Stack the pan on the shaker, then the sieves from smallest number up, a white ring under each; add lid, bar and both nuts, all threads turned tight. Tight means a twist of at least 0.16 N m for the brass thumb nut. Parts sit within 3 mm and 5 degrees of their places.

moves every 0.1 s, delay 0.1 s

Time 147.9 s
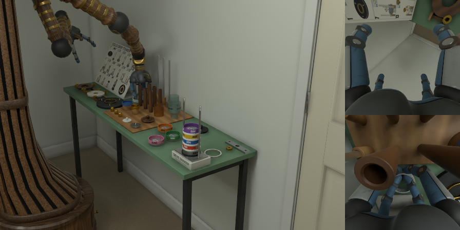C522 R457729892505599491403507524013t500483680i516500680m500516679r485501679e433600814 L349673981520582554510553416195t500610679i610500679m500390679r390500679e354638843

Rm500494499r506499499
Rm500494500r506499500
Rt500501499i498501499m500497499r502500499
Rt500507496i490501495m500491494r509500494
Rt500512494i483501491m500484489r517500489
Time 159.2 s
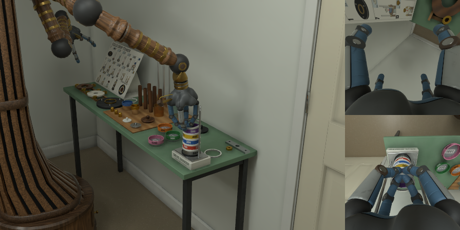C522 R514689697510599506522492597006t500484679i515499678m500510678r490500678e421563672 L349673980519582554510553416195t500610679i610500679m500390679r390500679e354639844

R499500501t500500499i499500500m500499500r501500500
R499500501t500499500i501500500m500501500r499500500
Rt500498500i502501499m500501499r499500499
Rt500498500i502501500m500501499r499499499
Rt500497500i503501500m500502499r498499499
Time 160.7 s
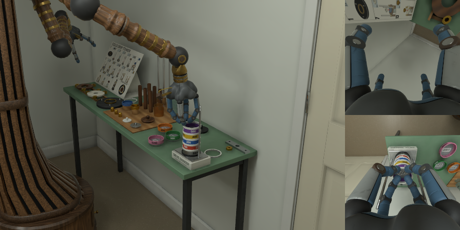C522 R515681698510599506522491597022t500479679i521500679m500521679r479500679e421558670 L349673980520582554510553416195t500610679i610500679m500390679r390500679e354639844

R517496513
R516496513e516502514
R511497509e512501511
R504497504r501500499e507502506
hold
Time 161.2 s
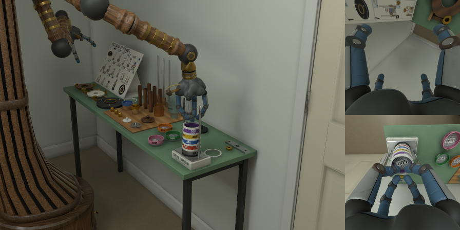C522 R522680703510599506522492597022t500479679i521500679m500521679r479500679e427558675 L349673980519582554510553416195t500610679i610500679m500390679r390500679e354639844

hold
hold
R499499501t500496502i506500502m500505502r493500503
Rt500474507i537500509m500526507r462500510
Rt500447508i572500506m500557507r428500506
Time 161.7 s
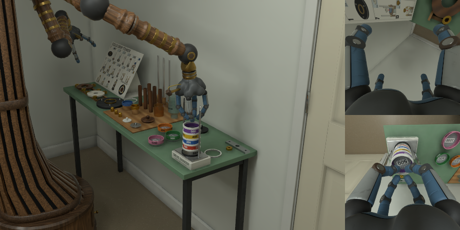C522 R522680703510599506522492597039t500470682i532500683m500529682r468500683e427558675 L349673980519582554510553416195t500610679i610500679m500390679r390500679e354639844

Rt500433501i606500481m500568501r394500481
Rt500446495i585500472m500563493r415500472
Rt500464492
Rt500481494i518500487r482500487
Ri509500493r491500492
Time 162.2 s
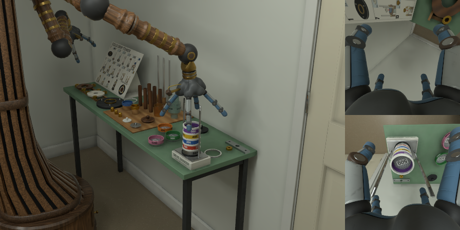C522 R522680703510599506522492597196t500392680i641500662m500608680r359500662e427558675 L349673980519582554510553416195t500610679i610500679m500390679r390500679e354639844

hold
Rt500501500
R499494501500501500500t500511500m500495499
R499487503500503500500t500514500m500489499
R498480505500504500500t500511500m500489500
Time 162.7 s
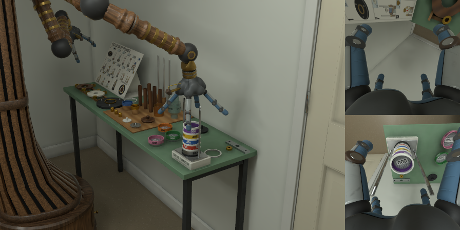C522 R522678703510599506524492597184t500399679i646500658m500603679r359500662e427557675 L349673980519582554510553416195t500610679i610500679m500390679r390500679e354639844

R497475507500505500500t500507500m500489500
R496471509500507500500t500505500m500488500e502480498
R494469512500509501500t500505500m500489500e502475499
R492470514500509501500t500506500m500489500
R489474516499508501500t500507500m500488500
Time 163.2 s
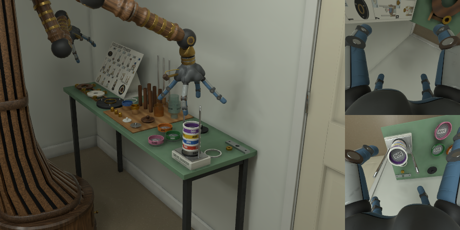C522 R521663709511599504537492592156t500410679i646500658m500586679r359500662e426545673 L349673980519582554510553416195t500610679i610500679m500390679r390500679e354639844

R486480517499507502500t500507500m500489500
R485486519500506502500t500508500m500488500
R484493520500505502500t500508500m500488500e503493502
R484499521500504502500t500508500m500488500e504495504
R485505522500502502500t500508500m500488500e507499506
